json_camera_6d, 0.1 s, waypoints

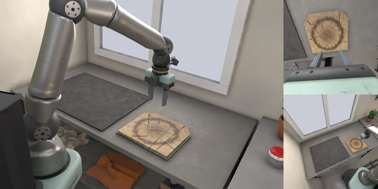R 63 22 1016, -6 88 46, 78 33 -53, 56. Base. Camera 685, 6 -88 -46
{"arm": {"position": [0.063, 0.022, 1.016], "rotation": [0.623, -0.328, 0.710, 0.780, 0.332, -0.531], "gripper": 0.056}, "base": [0.000, 0.000, 0.000]}

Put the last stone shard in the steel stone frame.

{"arm": {"position": [0.054, 0.014, 1.014], "rotation": [0.623, -0.328, 0.710, 0.779, 0.336, -0.529], "gripper": 0.056}, "base": [0.000, 0.000, 0.001]}
